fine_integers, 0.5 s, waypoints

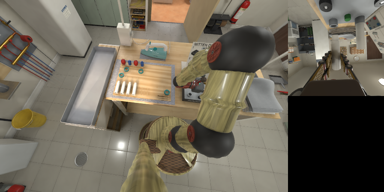R 360 -293 202, -8 -99 -15, 100 -9 4, 29. Base. Camera 34 194 796, 38 2 -92, 6 -100 0
36017,-29270,20191,13993,12440,-11645,2935,0,0,0

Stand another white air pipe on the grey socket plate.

35814,-31745,17232,13573,12521,-12000,0,-1,-2,0
